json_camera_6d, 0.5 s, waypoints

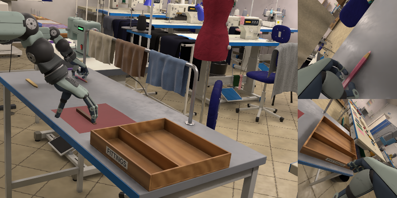R -203 47 1065, -10 95 30, 99 8 8, 81, tips 13 -10 103, 18 89 104, 3 90 105, -11 90 102. L -361 -105 2007, -10 95 30, -82 9 -56, 13, tips 14 -22 90, 14 -57 92, 5 -36 62, -9 -34 56. Base. Camera 1354, 9 -95 -30
{"right": {"position": [-0.203, 0.047, 1.065], "rotation": [-0.053, -0.303, 0.952, 0.994, 0.076, 0.080], "gripper": 0.081, "thumb": [0.013, -0.010, 0.103], "index": [0.018, 0.089, 0.104], "middle": [0.003, 0.090, 0.105], "ring": [-0.011, 0.090, 0.102]}, "left": {"position": [-0.361, -0.105, 2.007], "rotation": [0.556, 0.305, -0.773, -0.825, 0.090, -0.558], "gripper": 0.013, "thumb": [0.014, -0.022, 0.090], "index": [0.014, -0.057, 0.092], "middle": [0.005, -0.036, 0.062], "ring": [-0.009, -0.034, 0.056]}, "base": [0.000, 0.000, 0.000]}

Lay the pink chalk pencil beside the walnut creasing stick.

{"right": {"position": [-0.203, 0.047, 1.065], "rotation": [-0.053, -0.303, 0.951, 0.994, 0.075, 0.079], "gripper": 0.081, "thumb": [0.013, -0.010, 0.103], "index": [0.018, 0.089, 0.104], "middle": [0.003, 0.090, 0.105], "ring": [-0.011, 0.090, 0.102]}, "left": {"position": [-0.362, -0.099, 2.010], "rotation": [0.556, 0.306, -0.773, -0.825, 0.092, -0.557], "gripper": 0.013, "thumb": [0.014, -0.022, 0.090], "index": [0.014, -0.057, 0.092], "middle": [0.005, -0.036, 0.062], "ring": [-0.008, -0.034, 0.055]}, "base": [0.000, 0.000, 0.000]}
